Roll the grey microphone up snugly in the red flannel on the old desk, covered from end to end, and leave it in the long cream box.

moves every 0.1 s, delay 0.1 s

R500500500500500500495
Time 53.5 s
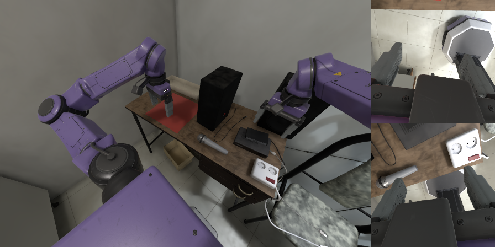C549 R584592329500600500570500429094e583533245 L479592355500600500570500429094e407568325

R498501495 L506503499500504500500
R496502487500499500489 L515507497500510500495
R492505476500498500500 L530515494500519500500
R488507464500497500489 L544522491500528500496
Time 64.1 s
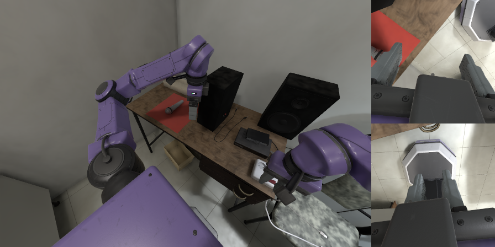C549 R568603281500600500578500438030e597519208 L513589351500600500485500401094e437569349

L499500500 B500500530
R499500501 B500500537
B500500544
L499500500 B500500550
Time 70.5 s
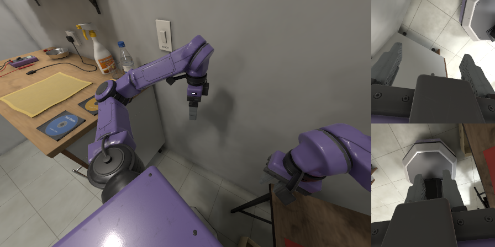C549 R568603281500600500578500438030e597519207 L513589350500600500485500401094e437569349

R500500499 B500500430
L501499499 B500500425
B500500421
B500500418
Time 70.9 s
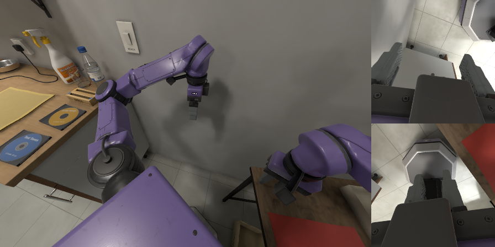C549 R568603281500600500578500438030e597519207 L513589350500600500485500401094e437569349

R501499499 B500500416
B500500413
B500500411
R500500499 B500500411
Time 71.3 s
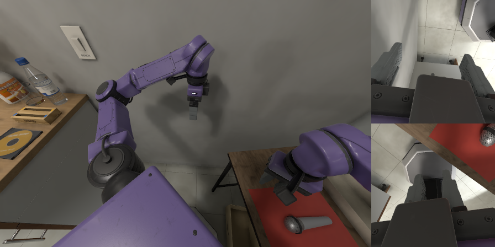C549 R569603281500600500578500438030e597519207 L513589350500600500485500401094e437569349

B500500412
B500500413
B500500414
B500500417
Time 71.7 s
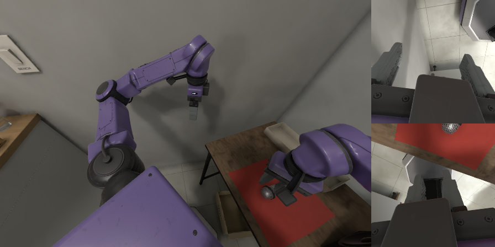C549 R568603281500600500578500438030e597519207 L513589350500600500485500401094e437569349

B500500420
B500500424
B500500427
B500500433
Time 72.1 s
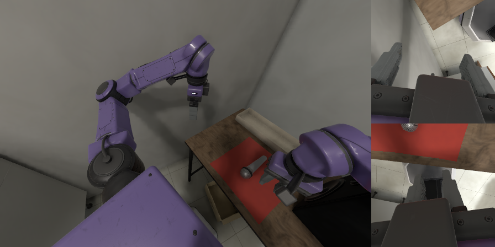C549 R568603281500600500578500438030e597519207 L513589350500600500485500401094e437569349

B500500438
B500500445
R499500501 L499500500 B500500451
B500500458
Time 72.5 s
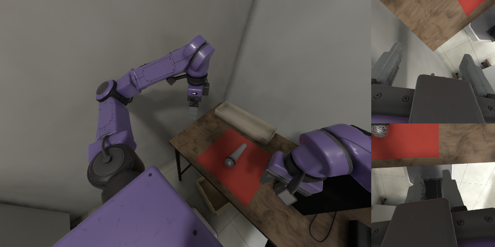C549 R568603281500600500578500438030e597519207 L513589350500600500485500401094e437569349

B500500464
B500500472
L499500500 B500500480
B500500488
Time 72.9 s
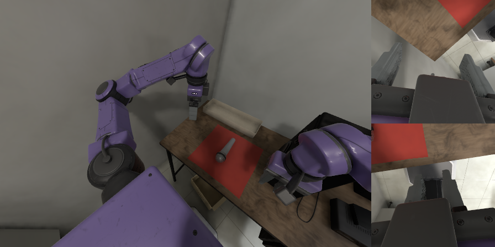C549 R568603281500600500578500438030e597519208 L513589350500600500485500401094e437569349

R499500501 L498500501
hold
hold
hold
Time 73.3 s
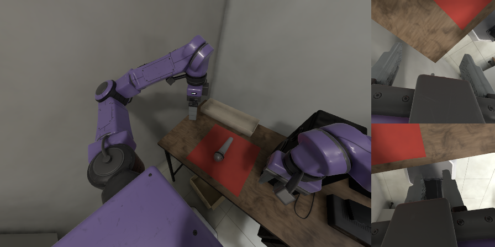C549 R568603281500600500578500438030e597519208 L513589351500600500485500401094e437569349

hold
R500501501
R501508506501501499500 L503500504
R503518514503502497500 L506500508
R506531524505503495500 L510500515500501500500
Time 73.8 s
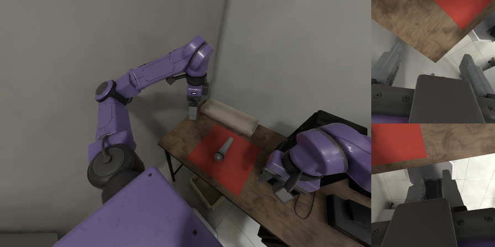C549 R568605283501600501578500437030e597519210 L513589352500600500485500401094e437569349

R508542533507504494500 L514500521
R510549539508505493500 L516500524500502500500
R510553541509506492500e489514546 L517500526
R510554542510506492500e486516548 L518500525500502500500
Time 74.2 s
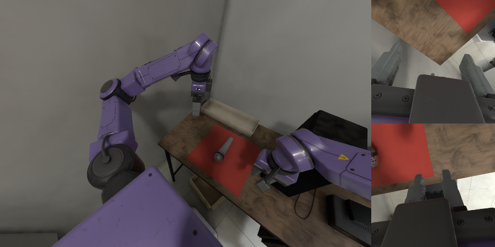C549 R571619294508599508575499433030e595523222 L518589358500600500484500401094e442569351

R509555539510505492500e484519547 L518500525
R507557532508504494500e486523544 L518500526501502500500
R505558522 L517499525
R503550512503502498500 L515499522
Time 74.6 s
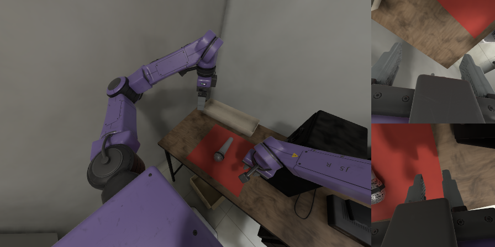C549 R574637305516597515571499430030e591530236 L524589366500600500482500402094e448567352

R501539505502501499500 L511499517500501500500
R500526501 L507500510
R500517500
hold
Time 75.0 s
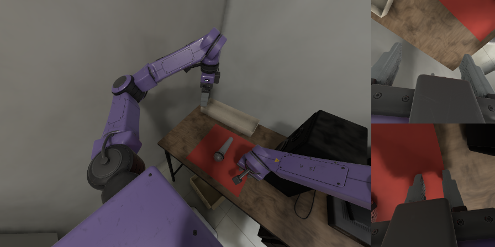C549 R574647306517597517571500429030e590535242 L526589371499600500481499402094e451567353

hold
L501500500
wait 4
L501500501
hold
hold
L501500500
hold
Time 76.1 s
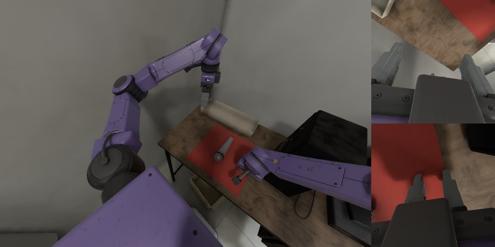C549 R574647306517597517571500429030e590535242 L527589371500600500481500402094e452567353

L501500500
hold
R500504500500500500490
R500504500500500500490
R500504500500500500493
hold
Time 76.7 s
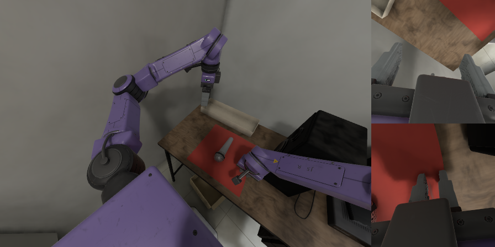C549 R574647306518597517570500429020e590535243 L527589371500600500481500402094e452567353

hold
hold
R500504500500500500493
R500504500500500500493
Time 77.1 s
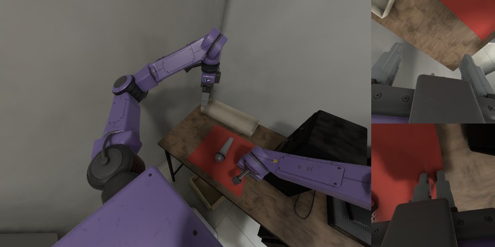C549 R574647306518597517570500429007e590535243 L527589371500600500481500402094e452567353

hold
hold
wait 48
Re508507499
Re523519494
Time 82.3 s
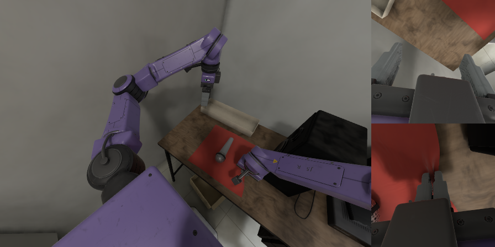C549 R574647306518597517570500429007e590536243 L527589371500600500481500402094e452567353

Re536533490
R500504499500500501500e543543487
Re542550486
Re539556485
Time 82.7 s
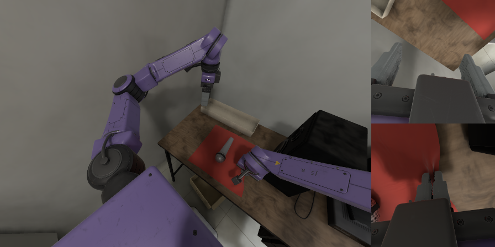C549 R574647306517597517571500429007e602546239 L527589371500600500481500402094e452566353

R500504500500500500500e533558485
Re527561486
Re522559485
R501502500e515553488
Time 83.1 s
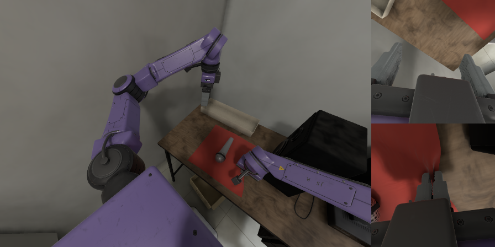C549 R574647307517597517571500430007e611564234 L527589371500600500481500402094e452566353

R498496502e508534493
R494488505
R489477508
R484469511
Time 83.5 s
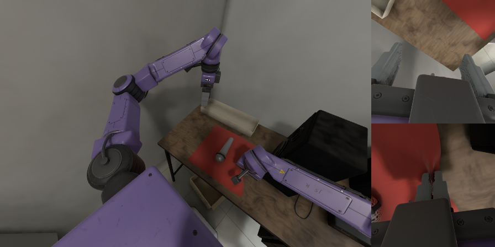C549 R573646307517597517571500429007e612571233 L527589371499600500481500402094e452567353

R480465513
R477466515
R474469518
R470472520
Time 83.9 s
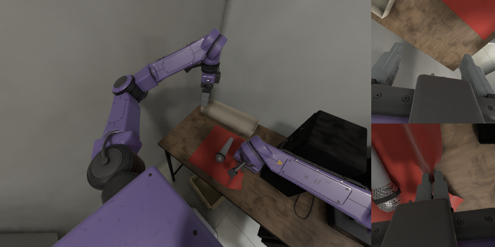C549 R567635311517597517571500429007e608566239 L527590371500600500481500402094e452567353

R467476522
R465480523
R464486524e471498527
R464493524
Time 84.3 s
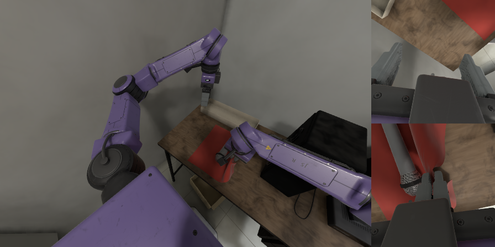C549 R556628318517597517571500429007e600562247 L527590371499600500481500402094e452567353

R464501524
R465508522
R468514520
R472519518
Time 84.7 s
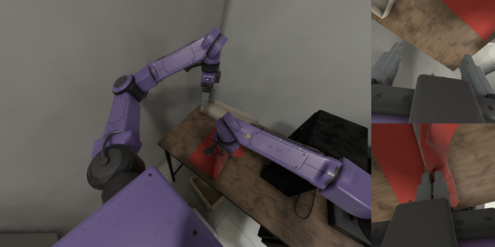C549 R545627326517597517571500429007e590564255 L527589371500600500481500402094e452566353

R477523515
R481526512
R484529510
R487529508
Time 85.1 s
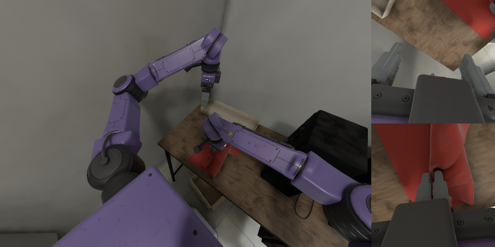C549 R538635330517597517571500429007e583569260 L527589371500600500481500402094e452566353

R490526506
R493519504
R496512502
hold
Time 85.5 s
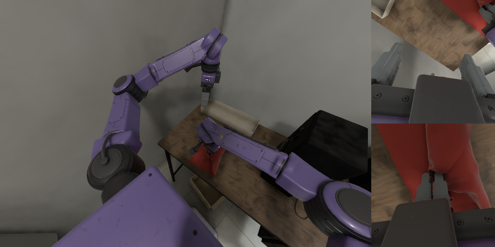C549 R535642332517597517571500429007e579573261 L527589371500600500481500402094e452566353

hold
R500501500
hold
R500500500500500500511
R498500502
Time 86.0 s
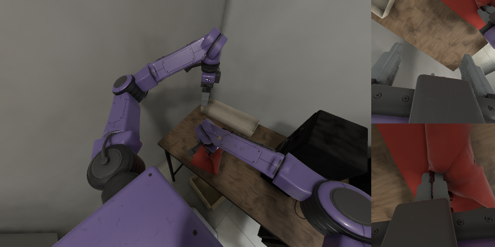C549 R534643333517597517571500429007e579573261 L527589371500600500481500402094e452566353

R496500504
R495501504
R496500503
R498492501
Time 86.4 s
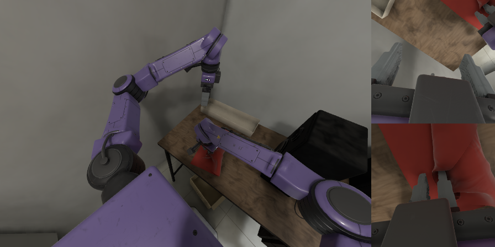C549 R533643334517597517571500429018e577574262 L527589371500600500481500402094e452566353

R500481501
R501467501502500501500
R503458502505501501512
R506459504514503502500e523485489
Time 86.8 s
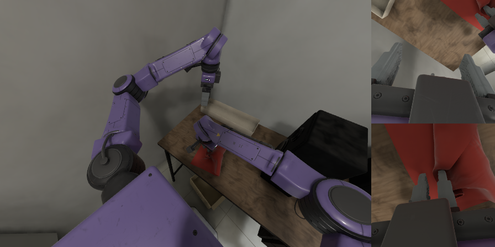C549 R533637334517597518571501429018e578569261 L527589371500600500481500402094e452566353

R510466507525504504522
R514474510533506505500
R516478511538506506510
R516480511540507506500
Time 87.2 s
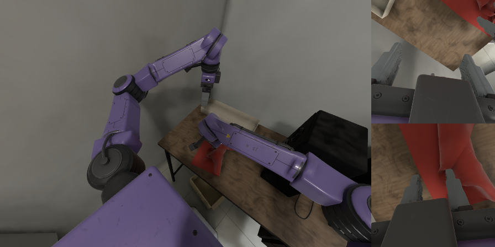C549 R536627337515590542567522429050e590568255 L527589371500600500481500402094e452567353

R515482510540506507509e535517475
R514484508537505510500e534525473 Le500499500
R512487507534502515509
R511490506527498522500
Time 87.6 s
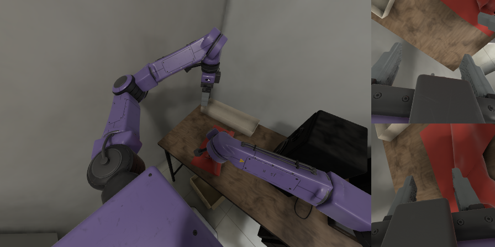C549 R541621340512566574559555441068e601575247 L527589371500600500481500402094e452566353

R510494505521493529509
R509497504517489533500
R509499503515487535509
R509500502515486536500
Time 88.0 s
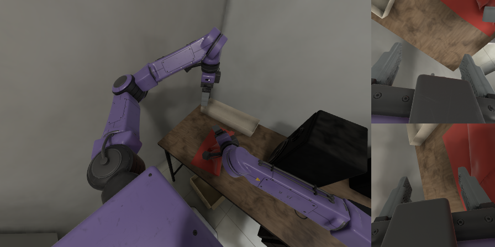C549 R544619342489547588541582461086e610591233 L527589371500600500481500402094e452566353

R509501502514486537508
R510501502514486536500
R510502502514487535500
R509504501511490527500
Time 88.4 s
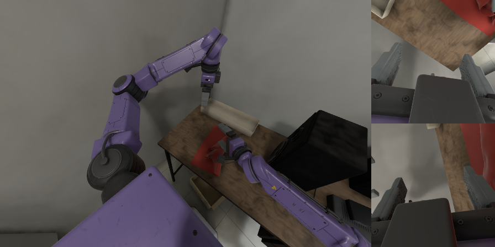C549 R546619342462524589510597479094e612604221 L527589371500600500481500402094e452566353

R506508500
R503507500
hold
hold
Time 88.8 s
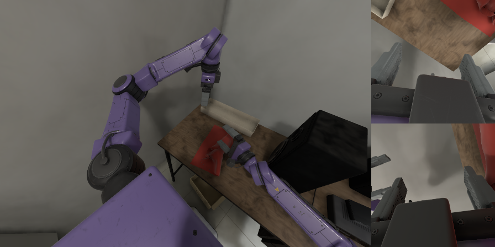C549 R548621342453509588493599486094e610608219 L527589371500600500481500402094e452566353

hold
hold
R500506500
R500511500
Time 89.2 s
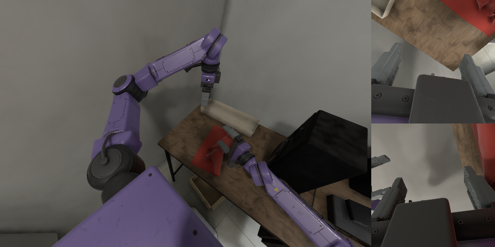C549 R548621342452509588493599486094e610609219 L527589371500600500481500402094e452566353

R500515500
R500514501
R498510502
R495508505
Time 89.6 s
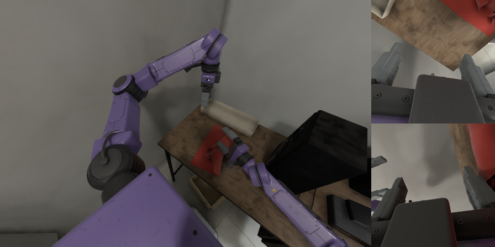C549 R548624343452508588493599487091e609610219 L527589371500600500481500402094e452566353

R490508510499501501500
R486507514
R484507516
R484507517500501501500
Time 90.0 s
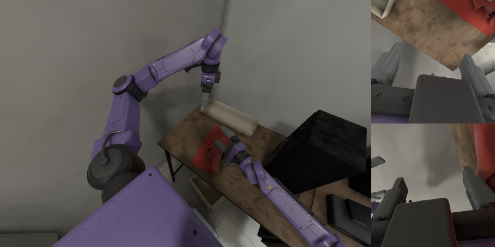C549 R544624346453508588492599487091e606612223 L527589371500600500481500402094e452566353

R485507517
R484506517
R484506518500501501500
R483506519501502501500
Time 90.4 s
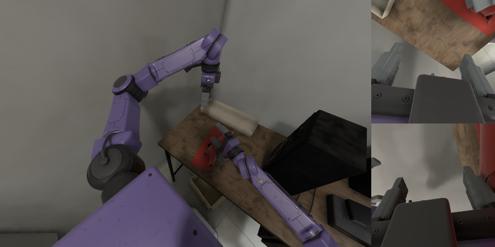C549 R539624352453508588492599487091e602614228 L527589371500600500481500402094e452566353

R484506519
R486505519
R485505520501501502500
R485505521502501502500
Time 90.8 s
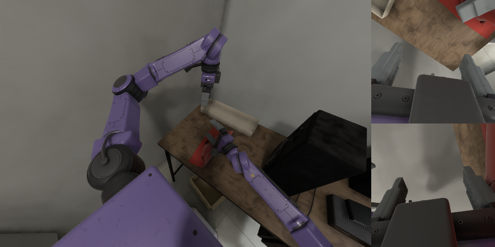C549 R534625357454508588491599487092e596615234 L527589371499600500481500402094e452566354

R485504521
R486504521502502501500
R487503522
R487504522503502501500
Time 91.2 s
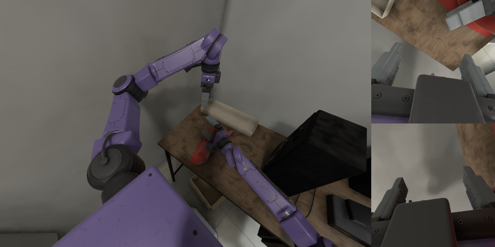C549 R530625364455507589491599487091e591615240 L527589371500600500481500402094e452566353

R489503519
R492501515
R496493509
R501485503
